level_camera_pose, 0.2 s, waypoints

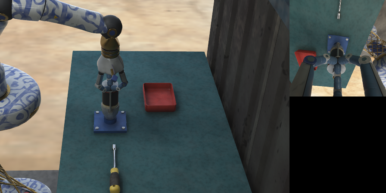R -77 932 1386, 0 99 10, -95 -3 32, 5, tips 0 -10 133, 9 5 133, -9 5 132. Base. Camera 1113, 3 57 82, 100 -4 0
R481733597500599510405497532005t500500500i500500500m500500500 B500500500

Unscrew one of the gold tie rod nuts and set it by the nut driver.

R481733597499600510415494552007t500498500i501501500m499501500
